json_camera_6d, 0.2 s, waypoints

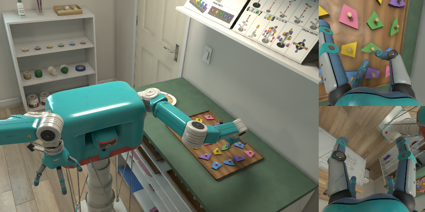R -345 240 958, -9 82 57, 87 -22 44, 126, tips 0 -73 123, 72 0 123, 0 72 123, -72 0 123. L 382 198 1553, -2 43 90, 14 -89 43, 21, tips 0 17 123, 96 0 109, 0 -17 123, -92 0 112. Base. Camera 1094, 9 -82 -57
{"right": {"position": [-0.345, 0.240, 0.958], "rotation": [-0.487, -0.535, 0.690, 0.869, -0.219, 0.444], "gripper": 0.126, "thumb": [0.000, -0.073, 0.123], "index": [0.072, 0.000, 0.123], "middle": [0.000, 0.072, 0.123], "ring": [-0.072, 0.000, 0.123]}, "left": {"position": [0.382, 0.198, 1.553], "rotation": [-0.990, -0.132, 0.045, 0.139, -0.893, 0.428], "gripper": 0.021, "thumb": [0.000, 0.017, 0.123], "index": [0.096, 0.000, 0.109], "middle": [0.000, -0.017, 0.123], "ring": [-0.092, 0.000, 0.112]}, "base": [0.000, 0.000, 0.000]}

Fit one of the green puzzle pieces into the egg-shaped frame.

{"right": {"position": [-0.345, 0.240, 0.959], "rotation": [-0.485, -0.535, 0.692, 0.870, -0.214, 0.444], "gripper": 0.126, "thumb": [0.000, -0.073, 0.123], "index": [0.072, 0.000, 0.123], "middle": [0.000, 0.072, 0.123], "ring": [-0.072, 0.000, 0.123]}, "left": {"position": [0.388, 0.187, 1.562], "rotation": [-0.990, -0.131, 0.044, 0.131, -0.779, 0.614], "gripper": 0.021, "thumb": [0.000, 0.017, 0.123], "index": [0.096, 0.000, 0.109], "middle": [0.000, -0.017, 0.123], "ring": [-0.096, 0.000, 0.108]}, "base": [0.000, 0.000, -0.001]}
